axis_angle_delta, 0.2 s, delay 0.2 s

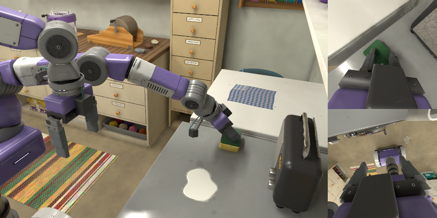R 424 66 199, 0 0 -100, 0 -100 0, 94. L 722 458 46, 51 44 -74, 65 -76 0, 42. Camera 793 -295 553, -34 80 -50, 92 40 0

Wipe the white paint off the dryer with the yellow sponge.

right position: 0.0 0.0 0.0
left position: 0.0 0.0 -0.3; rotation: 0.00 0.02 -1.00 18.2; gripper: 3.9
